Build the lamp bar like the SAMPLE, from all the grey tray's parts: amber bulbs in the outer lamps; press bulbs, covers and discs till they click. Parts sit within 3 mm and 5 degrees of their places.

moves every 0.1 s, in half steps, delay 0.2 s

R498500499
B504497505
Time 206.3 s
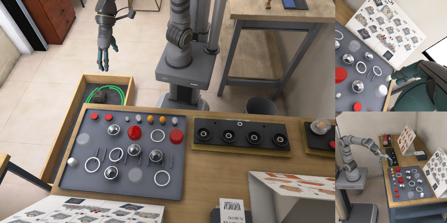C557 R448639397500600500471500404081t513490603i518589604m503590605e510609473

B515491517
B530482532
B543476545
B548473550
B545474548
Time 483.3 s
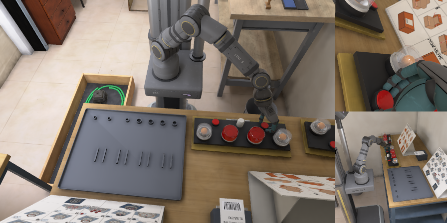C557 R596703363500600500548500413030t513516605i520558606m505558606e522622424

Rt501515497i499497498m500497498
Ri499495499
Rt501512498m500495499
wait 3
R498496499
R498492499
hold
hold
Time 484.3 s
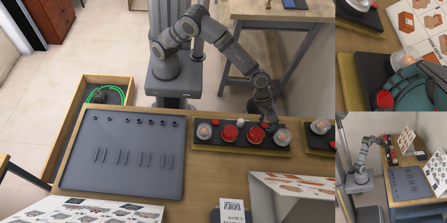C557 R596703363499600500548500413028t513518605i520558605m505558605e522622424

hold
Rt500509498i500496499m500496498
Rt500503500i500499500m500499500
Rt500499500i500501500m500501500
Rt500499500m500501500
Rt500499500i500502500m500502500
Rt500498500i500503500m500503500
Rt500497500i500504500m500504500
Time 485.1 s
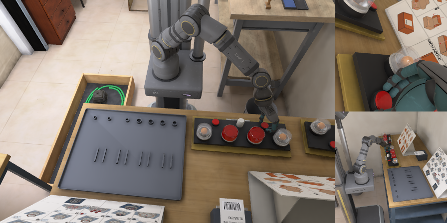C557 R596702363500600500548500413031t513516605i520559605m505559606e522622425

hold
Rt500499500
Rt500501500
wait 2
R498474499
R498448499
R496410498
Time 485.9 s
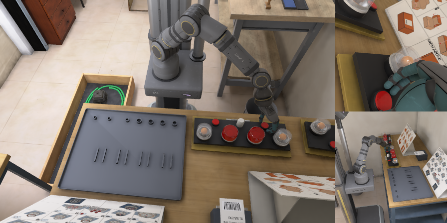C557 R596702363499600500548500413036t513515605i520564605m505564606e522622425

R496386500t500498500i500502500m500502500
R488370508t500493500i500507500m500508500
R476366518t500487500i500513500m500513500
R460374534t500483500i500516500m500516500
R445388547t500482499i500515500m500517500
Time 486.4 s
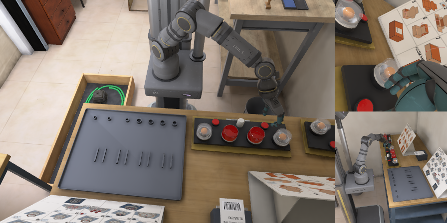C557 R596687363500600500548500412041t513513605i520566605m505566606e518619427

R442414550t500486498i500510499m500514499
R446438546i500508498
R464464530
Rm500501500
R491492505i500501500
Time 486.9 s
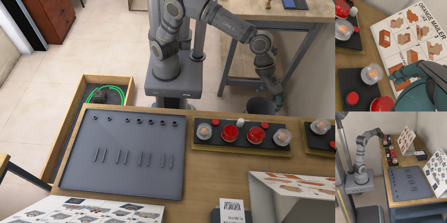C557 R587667371500600500548500413081t513491604i520586605m505589605e508612438

hold
hold
hold
hold
hold
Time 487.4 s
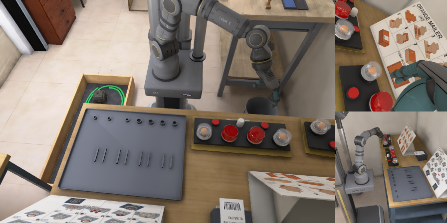C557 R585664373499600500548500413081t513489603i520590604m505590605e506611440

hold
hold
hold
hold
hold
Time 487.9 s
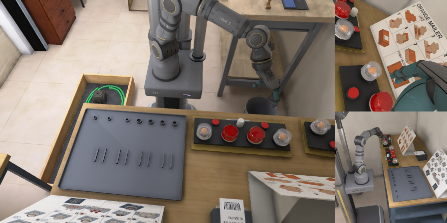C557 R585664373499600500548500413081t513489603i520589604m505590605e506611440

hold
hold
hold
hold
hold
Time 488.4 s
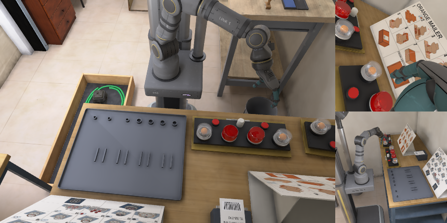C557 R585664373499600500548500413081t513489603i520589604m505590605e506611440

done
